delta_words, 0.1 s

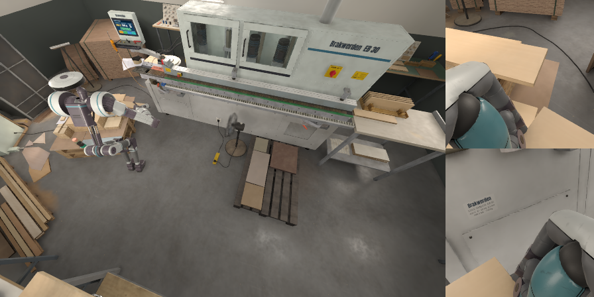R -1137 1579 1747, -34 75 56, 86 1 51, 0, tips 30 55 100, 25 65 155, 9 55 93. L -1592 1575 1836, 42 88 21, 67 -14 -73, 0, tips 30 -54 100, 25 -65 155, 9 -55 93. Base. Camera 2154, 1 84 54, 100 -1 0

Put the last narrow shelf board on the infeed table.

R left 18 up 3 away 1 ccw 1 tipleft 1t500500500i508464482 L right 21 up 2 near 3 cw 1 tipright 1t500500500i508538480 B523472473
